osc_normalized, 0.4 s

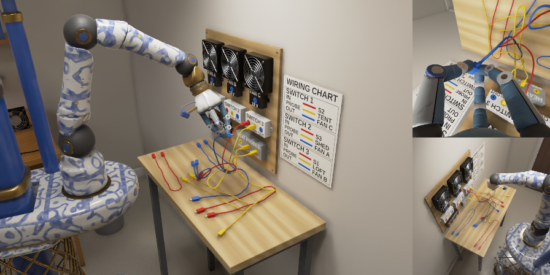R 518 -90 253, 34 -41 -85, 28 90 -32, 4, tips 0 -22 145, 1 1 147, -8 0 149. Base. Camera 179 -1123 771, 23 87 -44, 96 -28 -4

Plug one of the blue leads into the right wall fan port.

[0.059, 0.177, 0.182, -0.382, 0.077, 0.260, 0.32, 0.000, 0.000, 0.000, 0.000, 0.000, 0.000, 0.000, 0.000, 0.000, 0.000, 0.000, 0.000]
